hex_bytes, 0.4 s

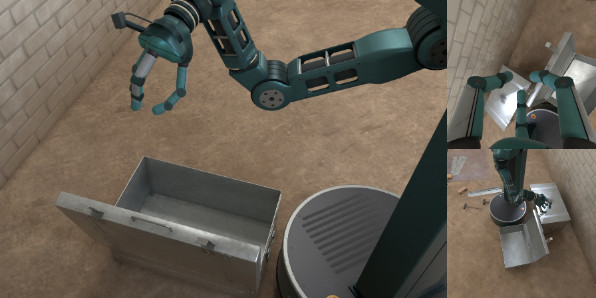R -139 552 617, -39 79 -48, 31 60 74, 35, tips 0 -26 152, 22 13 152, -22 13 152. Camera 1453, 1 74 67, 100 -1 0

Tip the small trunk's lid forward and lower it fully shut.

7B6921979800800800C26800800800800800800800800800
